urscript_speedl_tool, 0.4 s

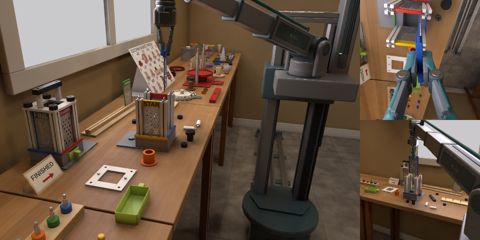R -47 157 1027, -1 100 0, 100 1 -6, 7. Base. Camera 508, 1 37 93, 100 -2 0

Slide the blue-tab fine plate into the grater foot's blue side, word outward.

speedl(in_tool([-0.016, 0.016, 0.044, -0.01, -0.01, 0.18]), a=5)
rq_move(255)
set_base([0.000, 0.000, 0.000])
